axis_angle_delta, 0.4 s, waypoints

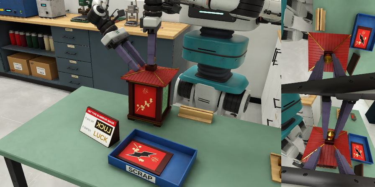R 409 -173 221, -14 69 -71, 98 20 0, 51. L 397 -120 252, 0 0 -100, 91 41 0, 28. Base. Camera 1132 348 555, -72 -51 -46, -58 81 1

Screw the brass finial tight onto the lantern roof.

right position: 0.0 0.0 -0.4; rotation: -0.78 -0.62 0.08 0.3
left position: 0.0 0.0 0.0; rotation: 0.31 -0.38 -0.87 0.1; gripper: 3.9
base: 0.0 0.0 0.0
